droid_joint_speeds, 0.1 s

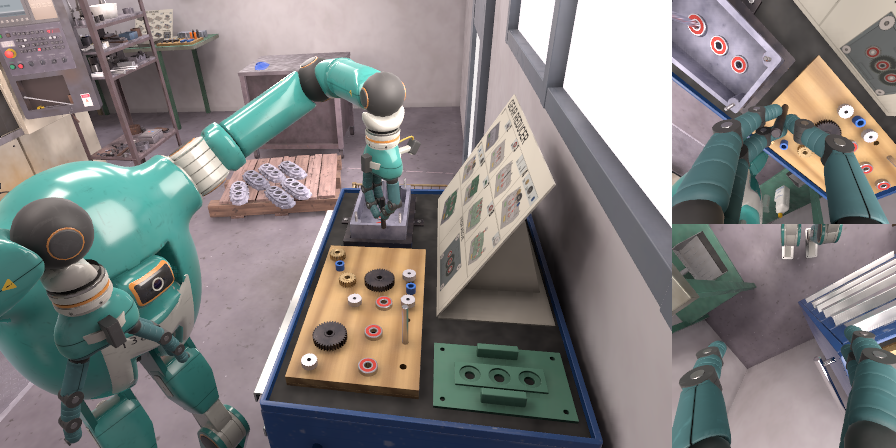R joints 109 68 -55 122 114 -103 -6, 367 -149 1073, 0 0 -100, 0 100 0, 126, tips 0 -75 146, 12 74 147, -12 74 147. L joints 134 95 -100 104 -67 100 11, 423 375 1080, -8 6 -100, 91 -40 -9, 0, tips 0 8 146, 12 -10 148, -12 -3 145. Torso joints 437. Base. Camera 842 -281 1534, -54 66 -52, 80 59 -8

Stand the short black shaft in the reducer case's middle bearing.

[0.00, 0.00, 0.00, 0.00, 0.00, 0.00, 0.00, 0.00, 0.000, 0.000, 0.000, 0.000, 0.000, 0.000, 0.000, 0.000, 0.000, -0.07, 0.67, 0.07, 0.30, -0.22, 0.14, -0.34, 1.00, 0.000, 0.000, 0.000, 0.000, 0.000, 0.000, 0.000, 0.000, 0.000, 0.000, 0.000, 0.000, 0.00]
